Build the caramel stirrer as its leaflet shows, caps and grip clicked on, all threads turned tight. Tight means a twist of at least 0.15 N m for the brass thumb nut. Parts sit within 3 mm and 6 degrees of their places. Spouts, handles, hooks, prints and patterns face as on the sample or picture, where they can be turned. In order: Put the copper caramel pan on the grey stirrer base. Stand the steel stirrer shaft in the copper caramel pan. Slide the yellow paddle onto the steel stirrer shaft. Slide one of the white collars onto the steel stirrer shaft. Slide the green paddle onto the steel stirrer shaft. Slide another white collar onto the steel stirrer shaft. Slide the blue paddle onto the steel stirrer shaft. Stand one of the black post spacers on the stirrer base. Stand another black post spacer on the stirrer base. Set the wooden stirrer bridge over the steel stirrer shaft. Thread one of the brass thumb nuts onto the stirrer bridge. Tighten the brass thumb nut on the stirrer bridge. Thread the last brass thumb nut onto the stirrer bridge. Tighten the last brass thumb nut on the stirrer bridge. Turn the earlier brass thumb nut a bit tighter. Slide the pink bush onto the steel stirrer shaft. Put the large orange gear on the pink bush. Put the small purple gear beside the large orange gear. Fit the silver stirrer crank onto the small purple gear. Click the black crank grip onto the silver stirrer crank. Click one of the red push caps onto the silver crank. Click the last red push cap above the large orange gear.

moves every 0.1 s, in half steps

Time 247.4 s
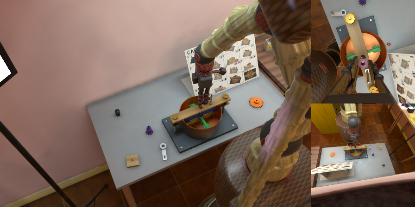C553 R536766453501600500485500599026e569615397

R503508499
R503508499
R503508499
R500508500
R500508500
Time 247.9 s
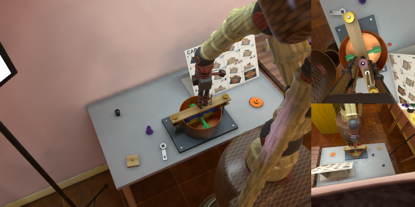C553 R535769453501600500485500599026e568616399

R501508498
R503508499
R503508499
R503506499
R501506498
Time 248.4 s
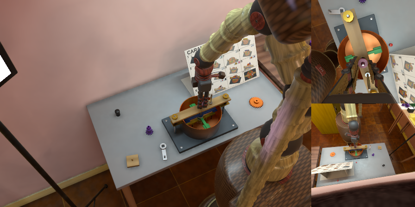C553 R535771453501600500485500599026e567617401

R501508498
R502510501
R502508501
R503508499
R503508497
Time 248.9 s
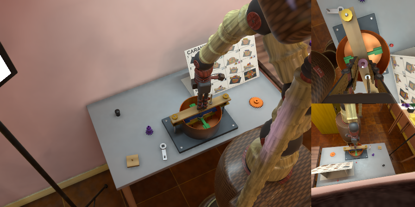C553 R535775453501600500485500599026e566619403

R503508497
R503506499
R502506501
hold
R503500499
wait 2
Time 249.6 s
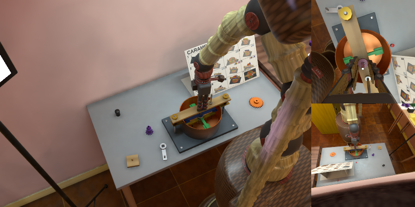C553 R535777454501600500485500599026e565620404

R503500499500500500513
hold
hold
hold
hold
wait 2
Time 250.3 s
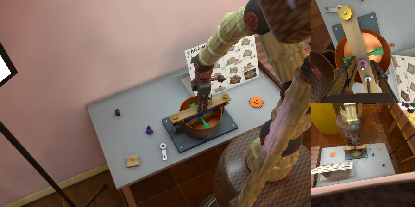C553 R535777454501600500485500599040e565620405

hold
hold
hold
R501482498
R503464499
R508438501
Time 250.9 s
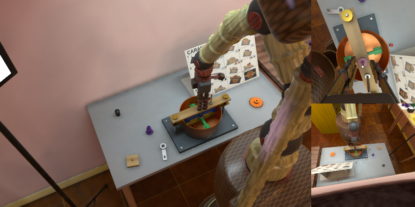C553 R535772453501600500485500599039e566618402

R518420503499502502508
R536416513499504502500
R556428521500504500500
R576452531500506500500
R589478536498508499500
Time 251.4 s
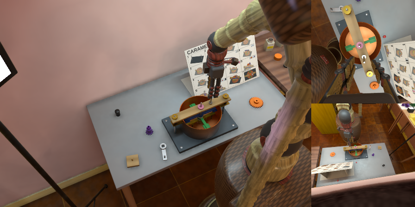C553 R546755458499600501488499599048e577611391

R595506537498510499500
R595526537501510498500
R592542533501508498500
R590550533501508498500
R587558529501508498500
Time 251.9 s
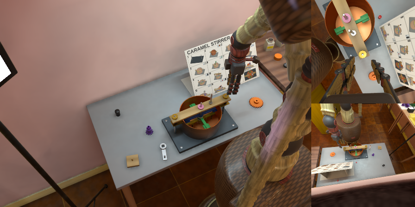C553 R573764468498600499497501600047e583614401

R585562530502508496500
R581564529502508496500
R578568525501508498500
R578570525503508499500
R577572527503506497500
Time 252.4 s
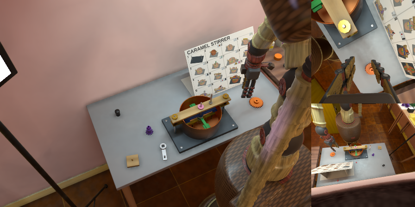C553 R595783476499600499504501600047e591624419

R576572527502506496500
R574572526501508498500
R570570524501508498500
R567562521503506499500
R550546516503504499500
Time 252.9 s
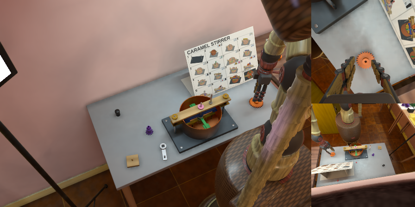C553 R612800483499600499509501600047e602638434

R529528508
R513512501
hold
hold
hold
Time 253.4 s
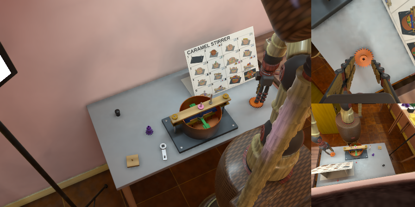C553 R616804484499600500510500599047e605642437

R501500498
R501502498500500500490
R499506497
R498514499
R497524501
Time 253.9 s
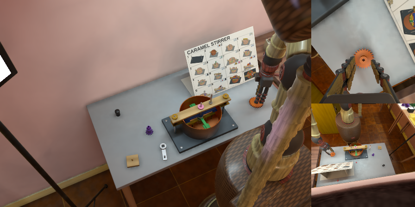C553 R616807485499600500510501599042e605643438

R497528501
R498528499
R499520497
R499510497
R499502497
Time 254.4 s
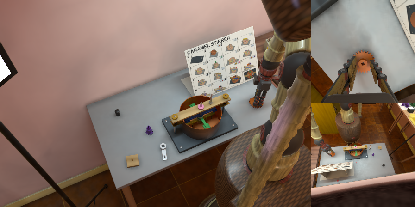C553 R616813485499600500510500599037e606649442

hold
R501496498501500498483
R501496498
hold
hold
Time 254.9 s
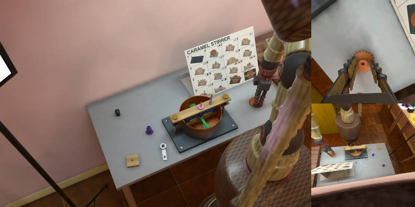C553 R616813485500600500510500599037e606649442

hold
hold
hold
R499496497500500500493
hold
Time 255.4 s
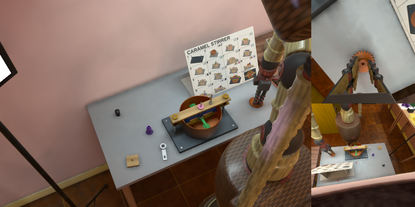C553 R616813485500600500510500599024e606649442

hold
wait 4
R497496497
hold
hold
hold
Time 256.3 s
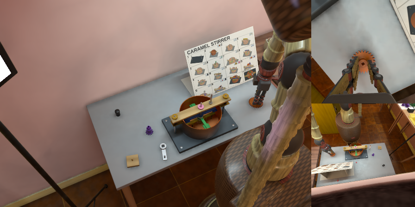C553 R615813485500600500510500599024e605649442

R498482495
R491464494
R474440489500502500500
R456422482
R441412476
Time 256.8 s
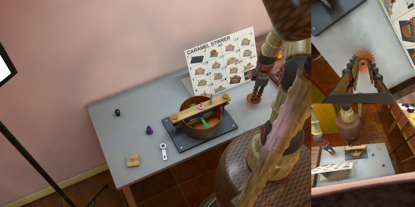C553 R610802483500600500511500599024e601639435

R433412475499502502500
R429414473
R431414474
R431414474
R429414473499502502500
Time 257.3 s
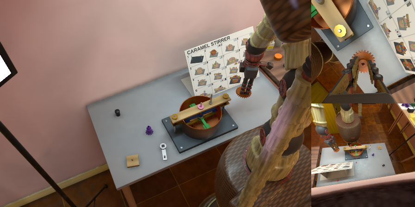C553 R589777476500600501512499599024e590623417

R424416473
R421420470497502501500
R417426470
R413434469499502502500
R410442467499502502500
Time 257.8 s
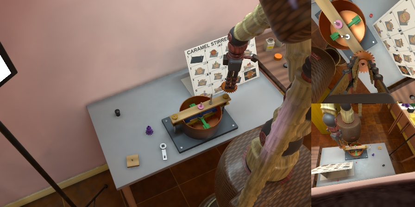C553 R567757468501600501514499599024e582613399

R407450464
R402464464497502503500
R399482463
R398498465499502502500
R400508465499504502500
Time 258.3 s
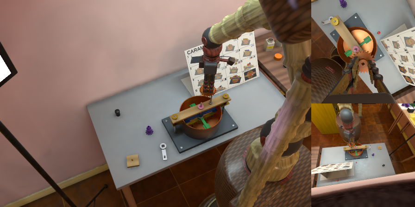C553 R540752459501600500516500599024e576611392

R411528468
R429544473
R456544482
R476532490
R493516497
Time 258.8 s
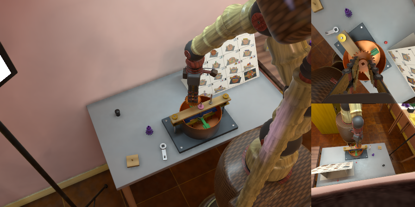C553 R526762454500600500517500599024e567614397

R501504498
hold
hold
hold
hold
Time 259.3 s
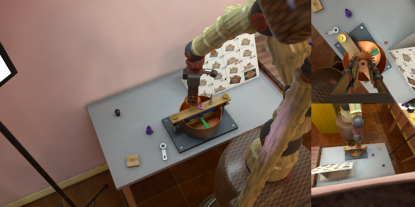C553 R526762454500600500517500599024e566615397

hold
hold
hold
R506498500
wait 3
R504496500
hold
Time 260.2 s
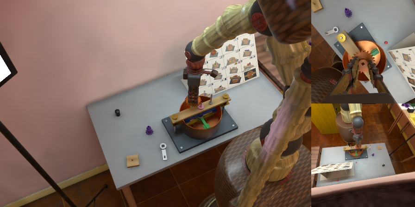C553 R526762454500600500517500599024e566615397

R507498499
R512498498
R513498499
R513498499
R513500499
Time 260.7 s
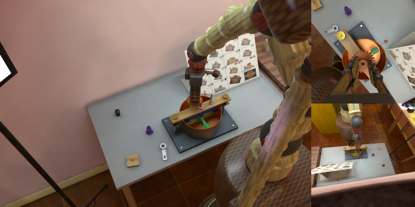C553 R528763454500600499517501599024e567615397

R513500499
R513498499
R513498499
R514498497
R514498497
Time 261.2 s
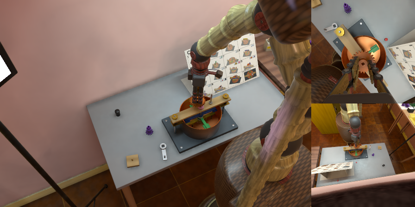C553 R531763454500600499517501599024e569614397

R513498499
R513498499
R513500499
R513500499
R513500499
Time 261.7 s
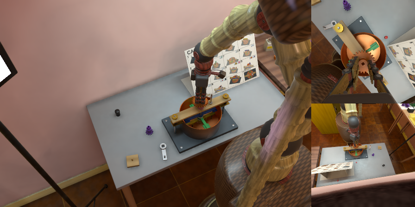C553 R534764454500600500517500599024e570614397

R512500498
R508502497
R505506498
R504508500
R503508499
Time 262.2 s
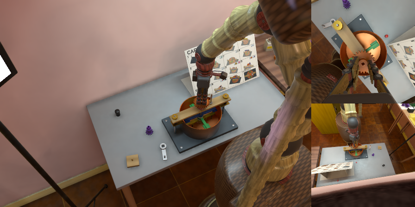C553 R536766453500600499517501599024e570615397

R503508499
R503508499
R503508499
R503508499
R503508499
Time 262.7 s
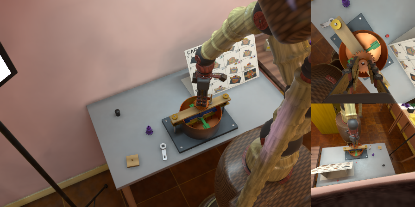C553 R536769453500600499517501599024e568616399

R503508499502500501500
R503508499
R503508499
R503508499
R503508499
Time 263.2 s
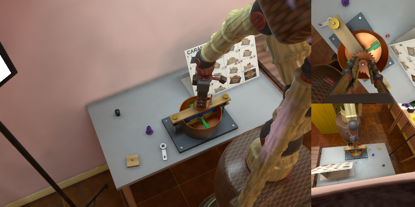C553 R536772453500600500517500599024e567617401

R503506499
R503502499
R503496499
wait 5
R503498499500500500513
hold
hold
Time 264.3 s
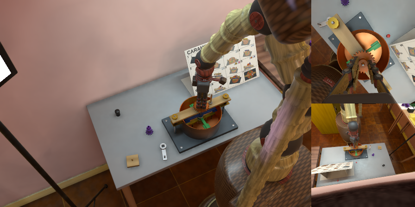C553 R536773453500600500517500599024e567618402

hold
hold
hold
hold
hold
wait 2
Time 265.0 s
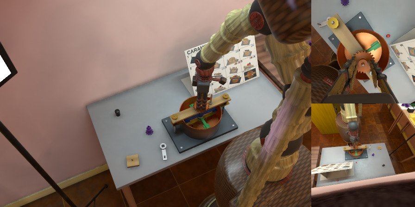C553 R536773453500600500517500599037e567618402

R502482501
R498466499500498500500
R482452497500492500500
R460452492500486500509
R429470488500476500500
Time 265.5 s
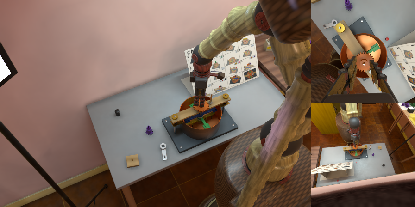C553 R533765453500600500513500599037e568615397

R407494486500466500500
R394508485497462501500
R392512484497462501500
R393514482499462502500
R395516481501462503500
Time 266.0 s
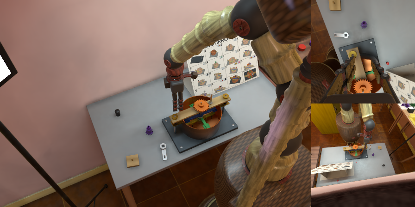C553 R503766449501600500478500598046e554619400

R403528484498464504500
R411544485498466504500
R425566489499472502500
R437582491501476503500
R445588491500480504500
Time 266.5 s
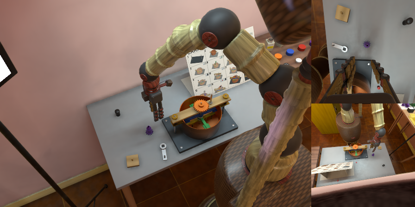C553 R480780445501600500451501587046e534631405

R454582492500482504500
R468562493499486502500
R481540494499492502500
R493516497501496503500
R500502500
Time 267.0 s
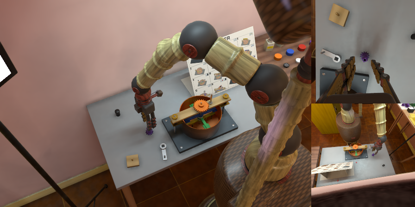C553 R471795444501600500442501582046e524642409

hold
hold
hold
hold
R502506501500500500490
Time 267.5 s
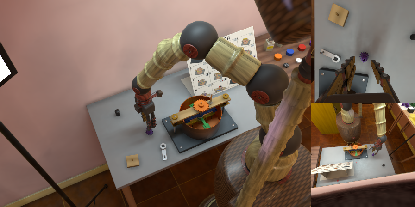C553 R471795444500600500442500582046e524642409

R503518503
R502538505
R502554505
R502556501
R502544501
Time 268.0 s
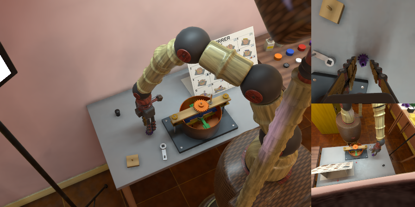C553 R470807445501600500442501582036e519651412

R504526500
R503512499
R503502499
hold
R503496499500500500482
hold
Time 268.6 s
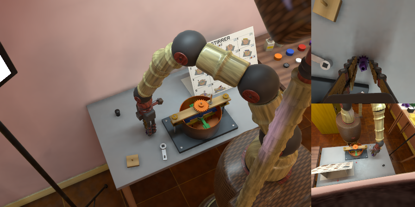C553 R470811445500600500442500582036e518654413

hold
hold
hold
hold
hold
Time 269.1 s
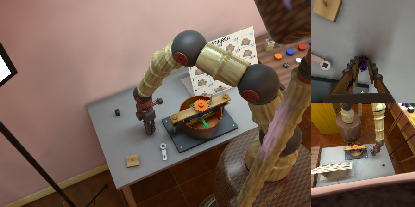C553 R470811445500600500442500581023e518654413

hold
R502496501499500502493
R502496501499500502504
hold
hold
